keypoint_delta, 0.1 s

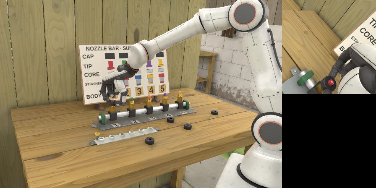R -110 377 1064, -2 100 1, -79 -2 62, 16, tips 23 40 154, 25 91 156, 9 64 89, -14 61 80, -31 59 73. Base. Camera 467, 1 29 96, 100 -5 0

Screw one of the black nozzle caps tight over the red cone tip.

R499500497486500511515500496t502507498i501492498m500500500r500500500l501500500 B500500500
